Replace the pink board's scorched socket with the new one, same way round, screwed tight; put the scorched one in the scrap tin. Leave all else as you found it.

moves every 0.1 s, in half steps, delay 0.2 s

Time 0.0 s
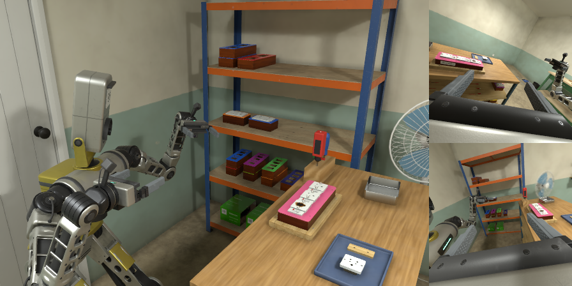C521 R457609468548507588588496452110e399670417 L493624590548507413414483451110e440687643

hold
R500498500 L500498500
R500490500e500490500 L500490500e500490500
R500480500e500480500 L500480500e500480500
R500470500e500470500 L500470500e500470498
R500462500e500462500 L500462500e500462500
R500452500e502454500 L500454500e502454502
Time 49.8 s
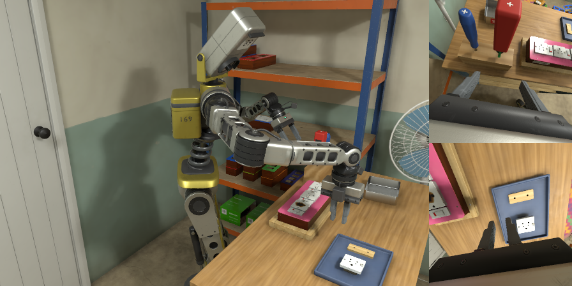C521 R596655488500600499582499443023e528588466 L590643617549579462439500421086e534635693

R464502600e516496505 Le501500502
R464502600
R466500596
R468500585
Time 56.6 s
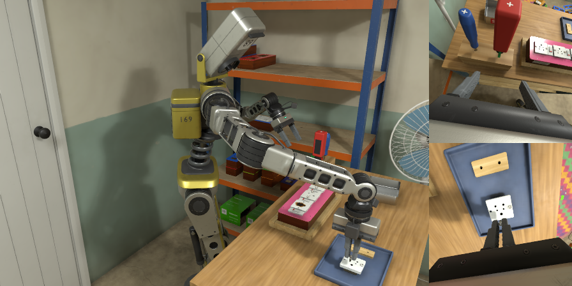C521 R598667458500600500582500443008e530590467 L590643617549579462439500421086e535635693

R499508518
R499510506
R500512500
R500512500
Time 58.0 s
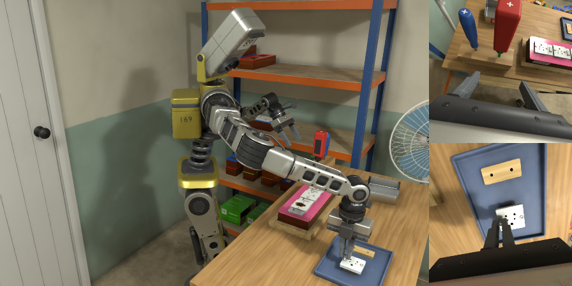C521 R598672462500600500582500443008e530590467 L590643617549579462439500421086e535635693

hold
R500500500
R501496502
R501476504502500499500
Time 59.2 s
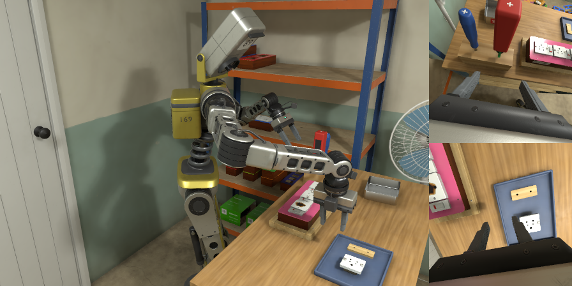C521 R591656485511598516582500442049e515587464 L590643617549579462439500421086e535635693

R470496601519500486507e466502498
R469498600521500485500e469504498
R469500597521498488505e476504500 Le500502497
R474498586519500489500
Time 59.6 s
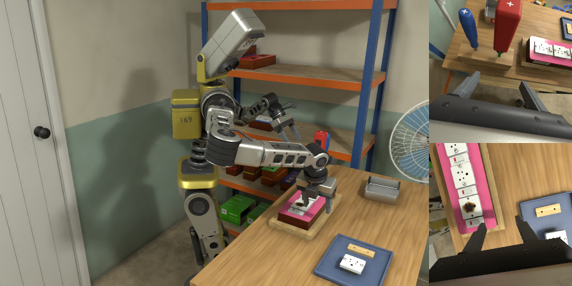C521 R584655506521593530582499443063e508587463 L590643617549579462439500421086e535635693

R479498572516500491500
R483500552511500495500
R489498533506500495500
R495500516505500496500
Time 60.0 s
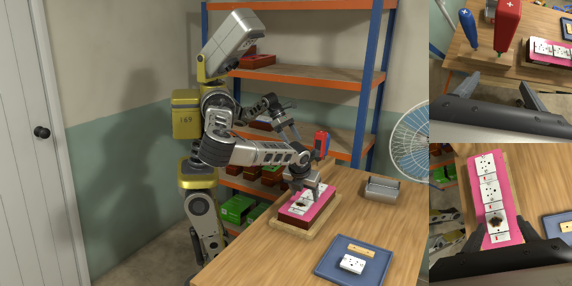C521 R580654522528588539582500443068e505587463 L590643617549579462439500421086e535635693

R499500506502500499503
hold
hold
hold
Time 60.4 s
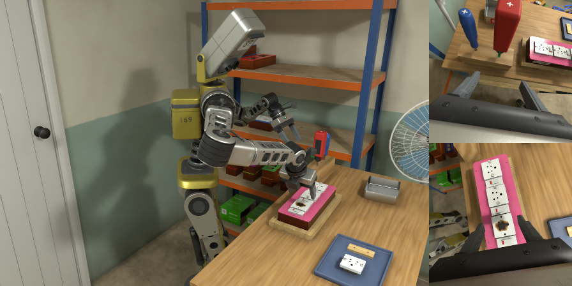C521 R579654524529587541582500442071e505587463 L590643617549579462439500421086e535635693

R500518500
R500534500
R500542500501498502500
R500538500
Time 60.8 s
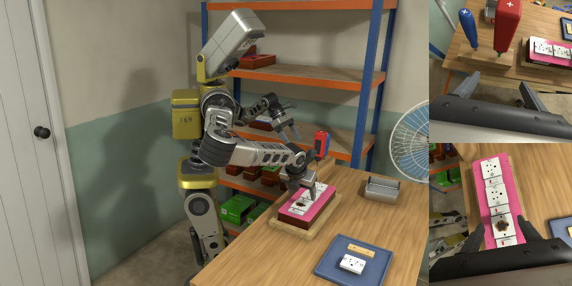C521 R579658524529587541582500443071e507587463 L590643617549579462439500421086e535635693

R500530500
R500522500
R500512500
hold
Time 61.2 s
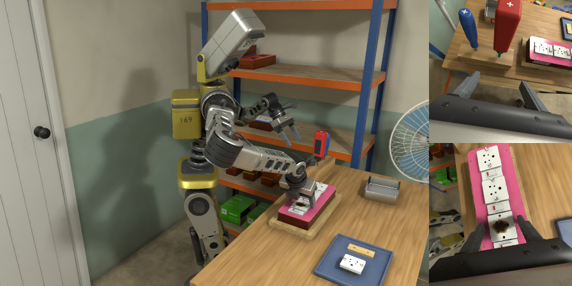C521 R579664524528587542582501443071e510588463 L590643617549579462439500421086e535635693

hold
R500500500500500500460
R500500500500500500460
R500500500500500500460
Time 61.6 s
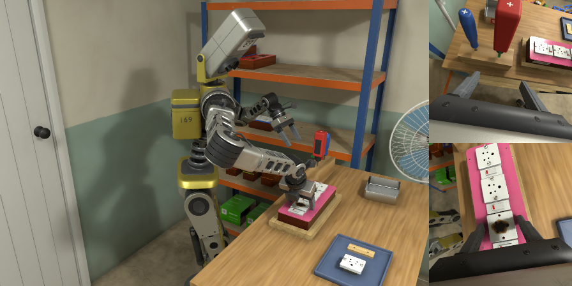C521 R579665524528587542582501443055e510588463 L590643617549579462439500421086e535635693

R500500500500500500490
R500500500500500500490
R500500500500500500490
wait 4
R500476500
R503452500
R516442508499504498500
R536446519500510500500
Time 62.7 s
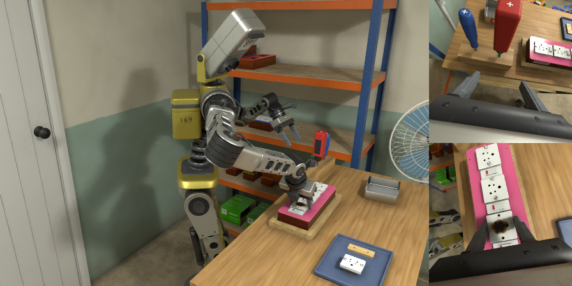C521 R579662524528587542582501443055e508587463 L590643617549579462439500421086e535635693

R566468533500516500500
R589490544500522500500
R598502550500526500500e616508520
R600504549502528499500e614500531
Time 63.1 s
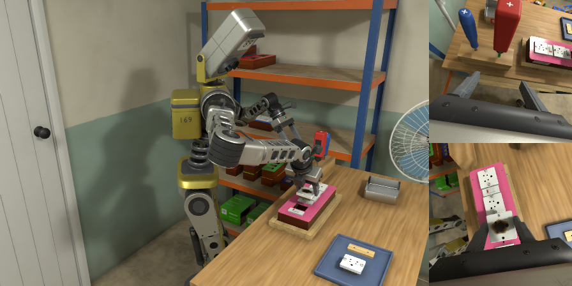C521 R589653529531587539577501436055e520589464 L590643617549579462439500421086e535635693

R600504549500526497500e605502540
R601504550499526498500e605506550
R601506550499526498500
R600504549499528498500
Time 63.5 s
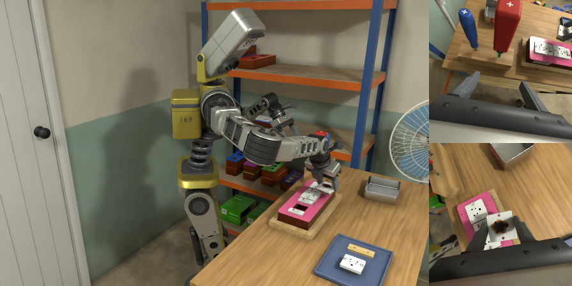C521 R610654540538587532564501423055e544589472 L590643617549579462439500421086e535635693

R599504547500528500500
R600504549500526500500
R600506549499526498500
R600506549500526497500e566506588
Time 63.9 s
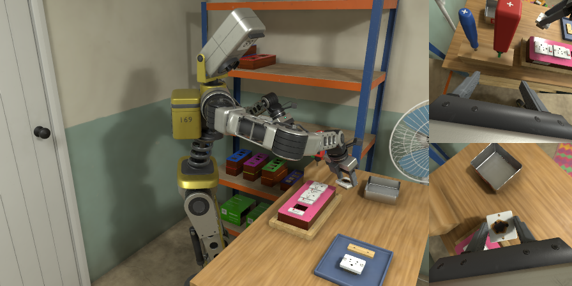C521 R632655550543587524547501412055e562591487 L590643617549579462439500421086e535635693

R599504547500526497500e563504597
R596504547499526498500
R587510541499520498500
R575514535500514500500
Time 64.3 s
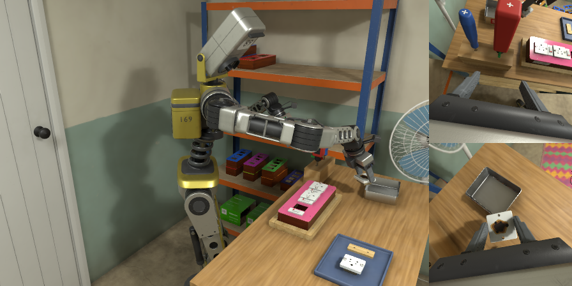C521 R653656561548587515530501404055e576593507 L590643617549579462439500421086e535635693

R552516524499510498500
R533512515
R516506505
R504504499500500500500
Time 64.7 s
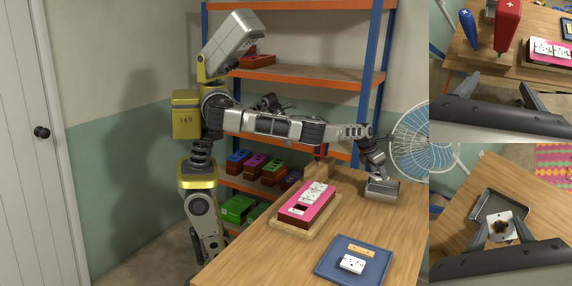C521 R666658568549587510520500402055e581596524 L590643617549579462439500421086e535635693

R500502497
hold
hold
hold
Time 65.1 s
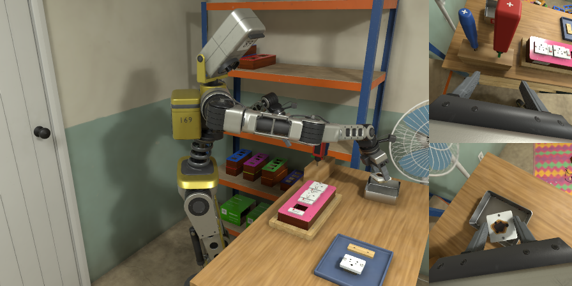C521 R668659568549587510520500402055e581597525 L590643617549579462439500421086e535635693

R502524499
R502548499500502500500
R500560500
R500558500
